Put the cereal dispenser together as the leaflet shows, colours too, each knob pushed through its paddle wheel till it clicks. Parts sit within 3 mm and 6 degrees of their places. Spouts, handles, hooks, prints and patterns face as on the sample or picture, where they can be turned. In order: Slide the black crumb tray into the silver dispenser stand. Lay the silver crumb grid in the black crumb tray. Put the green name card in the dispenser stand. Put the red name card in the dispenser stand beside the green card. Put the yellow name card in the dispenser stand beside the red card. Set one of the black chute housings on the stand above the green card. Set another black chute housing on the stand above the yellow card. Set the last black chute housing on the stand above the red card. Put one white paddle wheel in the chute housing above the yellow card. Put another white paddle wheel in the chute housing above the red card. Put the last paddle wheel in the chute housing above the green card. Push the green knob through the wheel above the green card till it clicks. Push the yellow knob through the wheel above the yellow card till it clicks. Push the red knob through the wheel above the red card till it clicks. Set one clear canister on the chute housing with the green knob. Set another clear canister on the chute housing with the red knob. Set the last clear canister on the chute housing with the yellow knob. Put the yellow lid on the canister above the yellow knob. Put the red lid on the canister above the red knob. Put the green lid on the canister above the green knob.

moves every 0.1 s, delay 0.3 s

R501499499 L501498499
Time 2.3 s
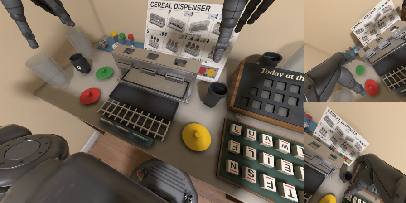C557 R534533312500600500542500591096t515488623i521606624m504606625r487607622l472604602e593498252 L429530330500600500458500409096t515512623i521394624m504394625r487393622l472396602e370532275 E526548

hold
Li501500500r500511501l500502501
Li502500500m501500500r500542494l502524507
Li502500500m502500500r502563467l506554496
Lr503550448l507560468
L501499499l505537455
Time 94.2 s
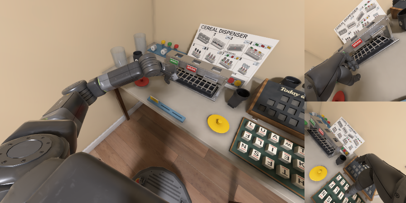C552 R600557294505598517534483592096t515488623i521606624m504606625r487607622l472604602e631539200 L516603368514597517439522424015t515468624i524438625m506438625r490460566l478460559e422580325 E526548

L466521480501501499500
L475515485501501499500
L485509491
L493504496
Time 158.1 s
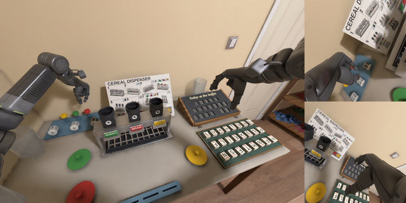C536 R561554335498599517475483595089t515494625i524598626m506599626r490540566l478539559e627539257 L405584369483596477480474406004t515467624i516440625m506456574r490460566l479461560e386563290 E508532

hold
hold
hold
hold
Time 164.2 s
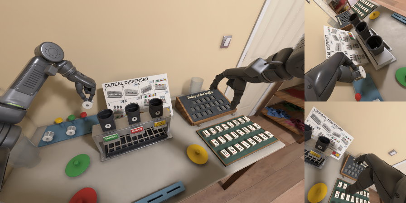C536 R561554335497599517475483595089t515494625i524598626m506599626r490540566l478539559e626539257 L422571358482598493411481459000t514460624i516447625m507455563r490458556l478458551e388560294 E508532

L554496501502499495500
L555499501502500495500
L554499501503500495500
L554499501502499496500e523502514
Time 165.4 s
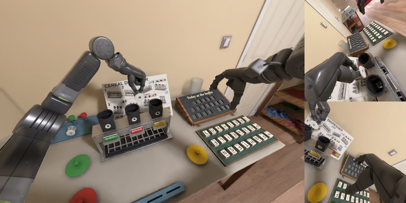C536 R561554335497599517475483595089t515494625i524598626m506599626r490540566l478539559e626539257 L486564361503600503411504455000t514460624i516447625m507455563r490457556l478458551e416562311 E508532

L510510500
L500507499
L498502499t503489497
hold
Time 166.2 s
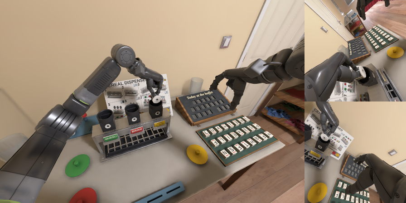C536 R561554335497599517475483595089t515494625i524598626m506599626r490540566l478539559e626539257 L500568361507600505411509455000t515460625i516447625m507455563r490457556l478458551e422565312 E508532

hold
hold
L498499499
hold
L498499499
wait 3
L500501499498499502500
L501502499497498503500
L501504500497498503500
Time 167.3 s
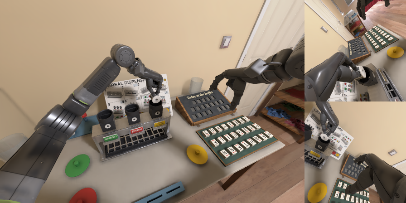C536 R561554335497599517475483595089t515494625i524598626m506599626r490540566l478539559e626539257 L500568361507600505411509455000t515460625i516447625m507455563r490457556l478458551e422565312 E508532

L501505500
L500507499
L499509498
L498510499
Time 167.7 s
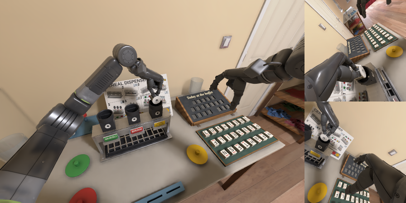C536 R561554335497599517475483595089t515494625i524598626m506599626r490540566l478539559e626539257 L500570362504600502412504453000t515460625i516447625m507455563r490457556l478458551e424564313 E508532

L499511499
L499511499
L499511499
L499512499
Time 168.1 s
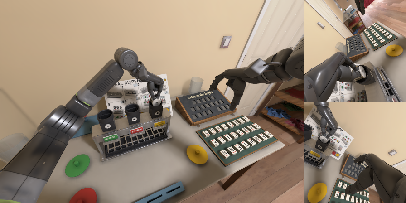C536 R561554335497599517475483595089t515494625i524598626m506599626r490540566l478539559e626539257 L500573361504600501412504453000t515460625i516447625m507455563r490457556l478458551e423566312 E508532

L499513499
L499513499
L499512499
L499511499
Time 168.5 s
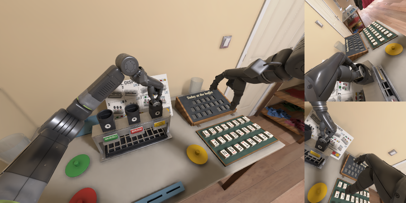C536 R561554335497599517475483595089t515494625i524598626m506599626r490540566l478539559e626539257 L500579361504600501412504453000t515460625i516447625m507455563r490457556l478458551e422570311 E508532

L499509499
hold
L499501499
hold
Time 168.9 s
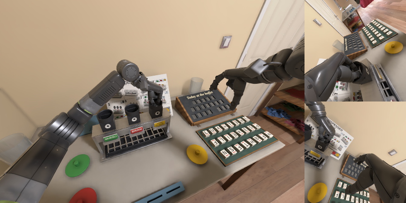C536 R561554335497599517475483595089t515494625i524598626m506599626r490540566l478539559e626539257 L500585361504600501412504453000t515460625i516447625m507455563r490457556l478458551e421573310 E508532

hold
L500500499t501494498i501506498
L500501499t499500500i500501500
Lt500501500i500499500
L499498499t500502500i500499500
L499493499t501502500i500498500
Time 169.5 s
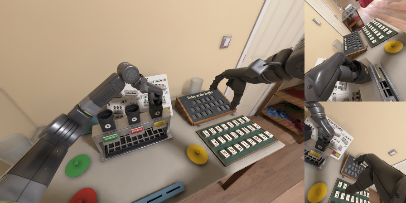C536 R561554335497599517475483595089t515494625i524598626m506599626r490540566l478539559e626539257 L501586361504600501412504453000t515460625i516447626m507455563r490457556l478458551e421574310 E508532

L499486499t501503500i500497500
L499478499t500505500i499495500m500502503r500502504l500501501
L498472499t500504500m500502505r500501504l501502505
L495468499i499497500m500501508r500502507l500501504e502479505
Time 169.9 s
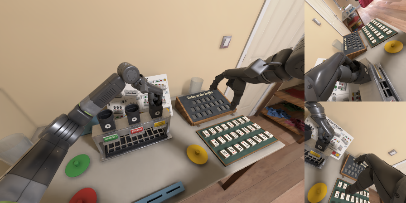C536 R561554335497599517475483595089t515494625i524598626m506599626r490540566l478539559e626539257 L501585361504600501412504453000t515463625i516445626m507455563r490457556l478458551e421572310 E508532

L490471498499500502500i500498500l500501503
L473481498497501506500m500500504r500499503l500500502
L457491497496502509500m500500502r500500502
L448498497495502510500m500500502r500500502l501500502
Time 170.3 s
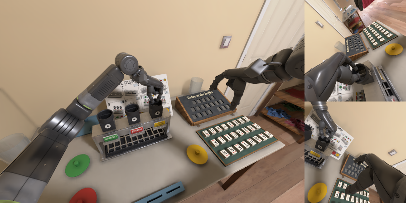C536 R561554335497599517475483595089t515494625i524598626m506599626r490540566l478539559e626539257 L499574361504600502412504453003t515467625i516440626m507457570r490459562l478460555e422565312 E508532

L445500496495502511500r500501502
L445500496495503511500m499499502l500500502
L446501496495503511500
L446504496495502510500
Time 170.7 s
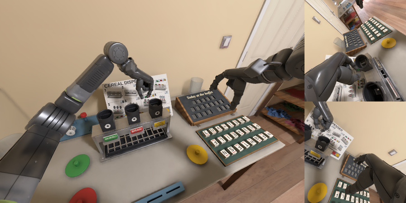C536 R561554335497599517475483595089t515494625i524598626m506599626r490540566l478539559e626539257 L485571360493600496411492455004t515467625i516439626m507457573r490459564l478460557e416562311 E508532

L447508496496502509500l501501501
L447513496497502508500
L448517496497501506500e472504483
L449520496498501505500e471505481
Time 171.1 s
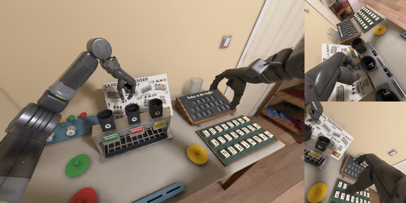C536 R561554335497599517475483595089t515494625i524598626m506599626r490540566l478539559e626539257 L460572358477597489412475459004t515467625i516439626m506456575r490460566l478460559e405560306 E508532

L450522496499501504500
L451523495499501503500
L451523496499500503500
L451523496499500503500
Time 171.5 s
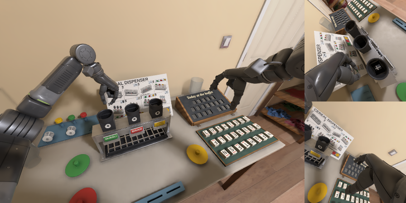C536 R561554335497599517475483595089t515494625i524598626m506599626r490540566l478539559e626539257 L441578357470594487414467461004t515467625i516439626m506456575r490460566l479461560e397561301 E508532

L450524496499500503500
L450523496499501503500
L451523496499501503500
L452523496498501503500
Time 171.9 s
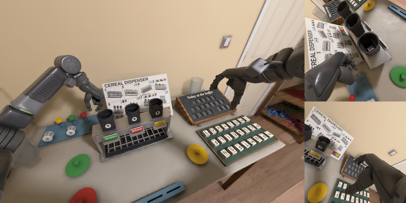C536 R561554335497599517475483595089t515494625i524598626m506599626r490540566l478539559e626539257 L418589355465593485415462463004t515467625i516439626m506456575r490460566l479461560e385565290 E508532

L451523496498501503500
L451523496499501503500
L450523496499500504500
L452523496499500504500e494499492
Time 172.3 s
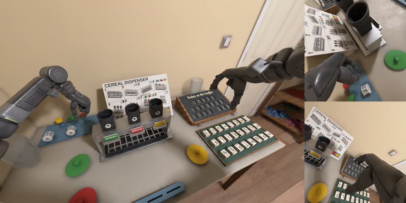C536 R561554335497599517475483595089t515494625i524598626m506599626r490540566l478539559e626539257 L401598353462591484416459464004t515467625i516439626m506456575r490460566l479461560e381566285 E508532

L451523496499501503500e496499494
L451523495499501503500e498500497
L452523495499501503500
L457520496500501503500
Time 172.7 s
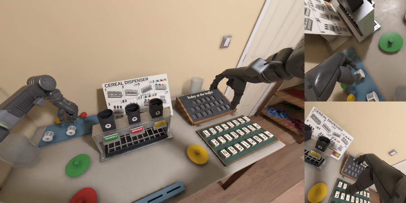C536 R561554335497599517475483595089t515494625i524598626m506599626r490540566l478539559e626539257 L380608352458589482418454466004t515467625i516439626m506456575r490460566l479461560e378567281 E508532

L462518497500501503500
L473512498
L483507498499500502500
L493502498
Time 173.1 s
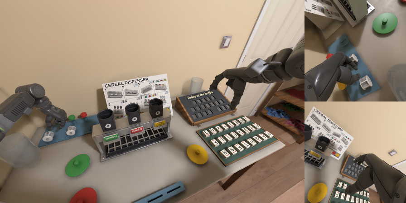C536 R561554335498599517475483595089t515494625i524598626m506599626r490540566l478539559e626539257 L359619350454587481419451468004t515467625i516439626m506456575r490460566l479461560e379567282 E508532

hold
hold
hold
hold
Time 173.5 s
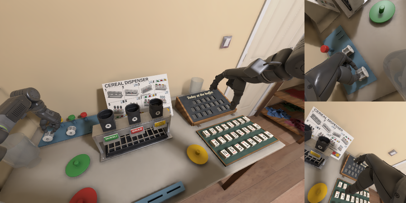C536 R561554335498599517475483595089t515494625i524598626m506599626r490540566l478539559e626539257 L352622350453586480420449468004t515467625i516439626m506456575r490460566l479461560e380568283 E508532

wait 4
L501497499
L502497500
hold
hold
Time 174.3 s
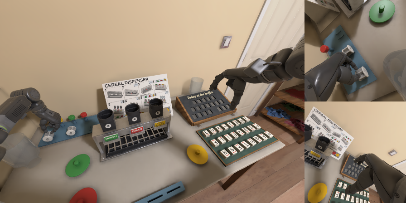C536 R561554335498599517475483595089t515494625i524598626m506599626r490540566l478539559e626539257 L352622350453586480420449468004t515467625i516439626m506456575r490460566l479461560e380568283 E508532

hold
L498503497
L496508496
L494510496500500499500
L495509497
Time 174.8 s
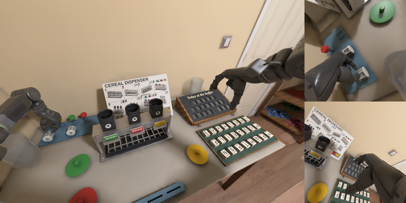C536 R561554335498599517475483595089t515494625i524598626m506599626r490540566l478539559e626539257 L352622350453586480420449468004t515467625i516439626m506456575r490460566l479461560e380568284 E508532

L497505498
hold
hold
hold
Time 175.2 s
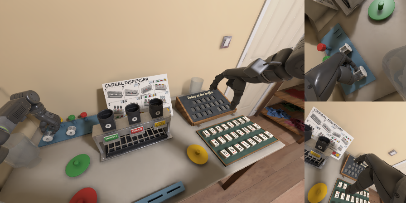C536 R561554335498599517475483595089t515494625i524598626m506599626r490540566l478539559e626539257 L350626349454586480420450468004t515467625i516439626m506456575r490460566l479461560e381569284 E508532

Lt500499499
Lt500496499i500503500
L500500499t500494500i500505500
L500501499t500495500i500505500
Lt500494500i500505500
Lt501492499i501505500
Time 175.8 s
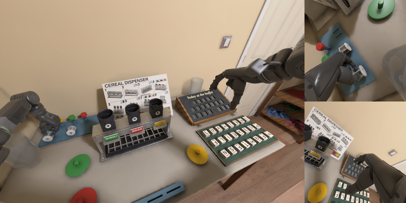C536 R561554335498599517475483595089t515494625i524598626m506599626r490540566l478539559e626539258 L350626349453586480420449468003t515467624i516441626m506456575r490460566l479461560e381569284 E508532

Lt501491499
L500498499t500496499i500503499
L500493499t500492497i501507497m501500498r500500499l500499499
L501487499t501488495i502511495m501500497r500500497l500500497
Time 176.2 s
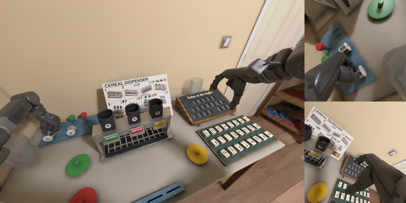C536 R561554335497599517475483595089t515494625i524598626m506599626r490540566l478539559e626539258 L350627349453586480420449469000t515462625i516446626m506456575r490460566l479461560e381569284 E508532

L508477500501500499500i502512495m500500497l501500497
L516470501502500498500m500500497r500500497l501500497
L528466503502499496500i502512496m500500497r500500497l501499497
L539467504502499495500m500500497
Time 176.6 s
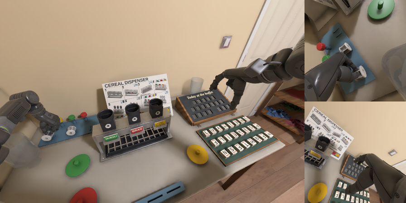C536 R561554335498599517475483595089t515494625i524598626m506599626r490540566l478539559e626539257 L350625349453586480420449469000t515460624i516447625m506456573r490460565l479461558e381568284 E508532

L544468505503499494500m500500497r500500497l500500498
L545470505503499494500m500500497l500500498e497495498
L545470505503499493500m500500497r500499497l500500498e499494501
L544469505503499493500e501494504
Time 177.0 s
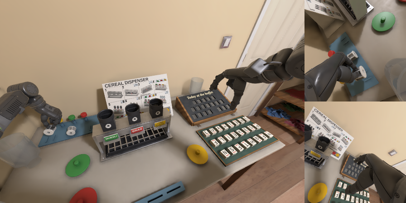C536 R561554335498599517475483595089t515494625i524598626m506599626r490540566l478539559e626539257 L360613351458589483418454467000t515460624i516448626m506456569r490460561l479460555e378566281 E508532

L544468505503499493500m500500497l500499499
L545469506503499494500r499499499l500499499
L545470506503499494500
L545470505503499494500
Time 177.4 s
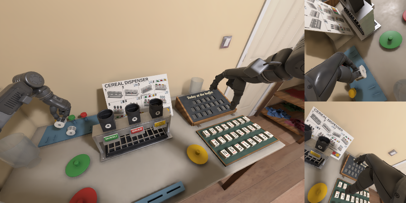C536 R561554335498599517475483595089t515494625i524598626m506599626r490540566l478539559e626539257 L380600354467593487414464463000t515461624i516448626m506456565r490459558l479460552e378564281 E508532

L544469505503499493500m500499499r500499499l500499499
L544469505503499493500
L543469505503499494500
L544469505503499494500
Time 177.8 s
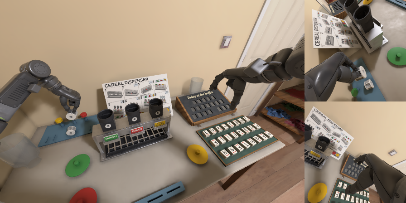C536 R561554335498599517475483595089t515494625i524598626m506599626r490540566l478539559e626539257 L399588357475596490412473461000t515461624i516448626m506456563r490458557l479459552e381563285 E508532

L545469506503499494500
L544470505503499494500e515491516
L544471505503500494500e516490515
L545472503503500493500
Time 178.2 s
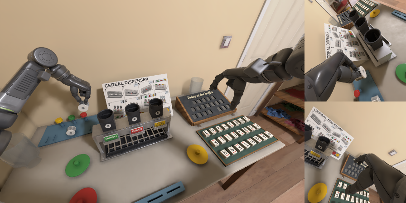C536 R561554335498599517475483595089t515494625i524598626m506599626r490540566l478539559e626539257 L417576360484598494411483459000t515461624i516448626m506455562r490458556l478458551e386561292 E508532

L547475500503499493500
L548482495503499493500
L550489489503499494500
L549497483503499494500
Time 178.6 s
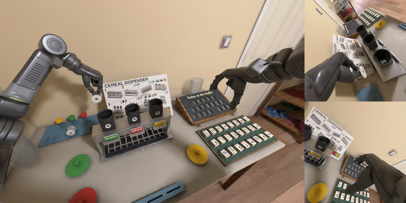C536 R561554335497599517475483595089t515494625i524598626m506599626r490540566l478539559e626539257 L433566362491600498410491458000t515461624i516448626m506455562r490458556l478458551e391558297 E508532

L548502479503499494500
L546506478503499494500
L541509479502500495500
L533511482501500496500e502511500
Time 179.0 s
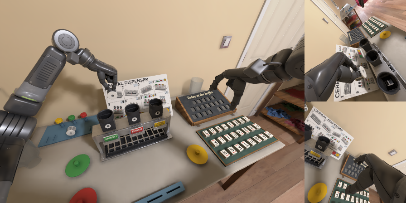C536 R561554335497599517475483595089t515494625i524598626m506599626r490540566l478539559e626539257 L455561358501600502410501456000t515461624i516448626m506455562r490458556l478458551e396561300 E508532

L520512489t503489496r500499500e500507499
L509511495
L502507498500500499500
hold
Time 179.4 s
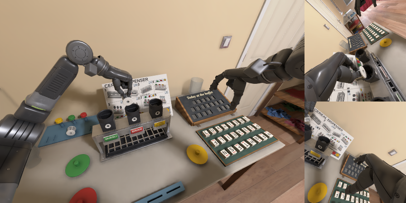C536 R561554335497599517475483595089t515494625i524598626m506599626r490540566l478539559e626539257 L470565351506600505411508456000t515461624i516448626m506455562r490458556l478458551e398565301 E508532

hold
hold
hold
hold
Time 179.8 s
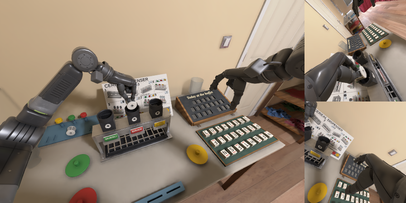C536 R561554335497599517475483595089t515494625i524598626m506599626r490540566l478539559e626539257 L473568350507600505411509456000t515461624i517448626m506455562r490457556l478458551e397566300 E508532

hold
hold
hold
L498499499
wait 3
L501501500500499501500
L501504501
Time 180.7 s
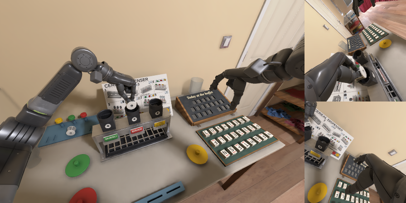C536 R561554335497599517475483595089t515494625i524598626m506599626r490540566l478539559e626539257 L472568350507600505411509456000t515461624i517448626m506455562r490457556l478458551e397566300 E508532

L501505501499499501500
L500506500
L500507499
L500509499
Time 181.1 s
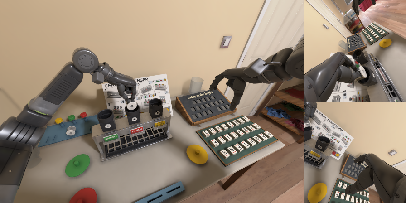C536 R561554335497599517475483595089t515494625i524598626m506599626r490540566l478539559e626539257 L473570351506600504411508455000t515461624i517448626m506455562r490457556l478458551e397567300 E508532

L500509499
L499510499
L499511499
L500512499
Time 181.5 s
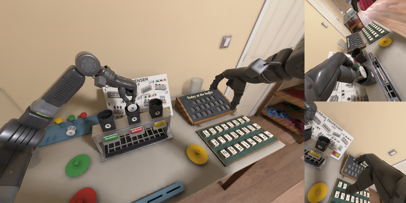C536 R561554335497599517475483595089t515494625i524598626m506599626r490540566l478539559e626539257 L473574351506600504411507454000t515461624i517448626m506455562r490457556l478458551e397569300 E508532

L500512499
L500512499
L500512499
L500512499
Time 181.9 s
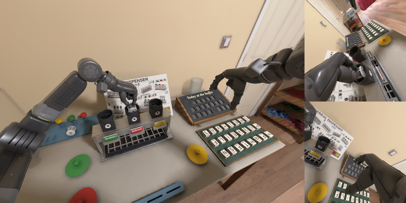C536 R561554335497599517475483595089t515494625i524598626m506599626r490540566l478539559e626539257 L473579351506600504411507455000t515461624i517448626m506455562r490457556l478458551e396571298 E508532

L499511499
L499510499
L500505499
hold
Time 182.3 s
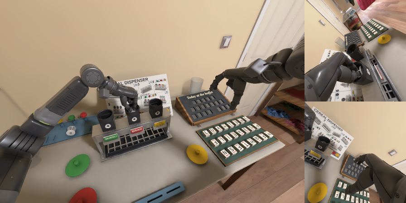C536 R561554335497599517475483595089t515494625i524598626m506599626r490540566l478539559e626539257 L473583351506600504411507454000t515461624i517448626m506455562r490457556l478458551e395573297 E508532

hold
hold
L499500499t501494499i501506498
L499501499t501500500i500501500
Lt500501500i500499500
